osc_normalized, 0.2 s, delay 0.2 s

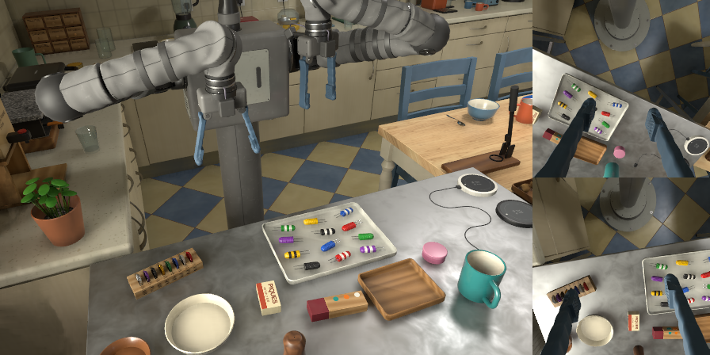R 403 -116 256, -5 0 -100, -2 100 0, 124. L 309 156 312, 4 1 -100, -30 95 0, 76. Camera 1199 -258 710, -80 24 -55, 31 95 -4

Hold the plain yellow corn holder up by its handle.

[0.079, -0.026, -0.083, 0.030, 0.065, -0.212, -0.02, 0.133, -0.080, -0.240, 0.039, -0.049, 0.215, 0.32]
